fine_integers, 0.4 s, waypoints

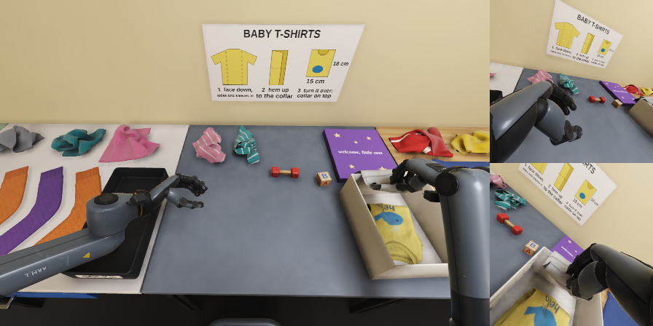R 475 -437 167, 13 -1 -99, 99 3 13, 0, tips 16 44 121, 25 59 124, 6 59 125, -13 53 121. L 451 128 150, 0 -82 -57, -100 0 0, 32, tips 17 -22 124, 26 -71 125, 6 -71 125, -15 -71 120. Base. Head 0 49. Camera 129 0 658, 66 0 -75, 0 -100 0
47509,-43720,16738,21129,21794,1299,0,1563,4360,12082,2461,5926,12442,560,5943,12489,-1313,5336,12126,45053,12769,14979,16386,-16401,8536,3212,1676,-2244,12361,2568,-7068,12466,560,-7145,12453,-1477,-7131,12047,0,0,0,16,8495

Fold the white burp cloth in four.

43325,-43632,13912,21279,21962,974,0,2135,6740,10858,2364,4147,11705,560,4821,11966,-1320,5318,12121,45042,12789,14983,16388,-16400,8541,3213,1612,-2187,12359,2576,-7049,12468,560,-7189,12460,-1502,-7206,12055,-10,0,-3,4,8499
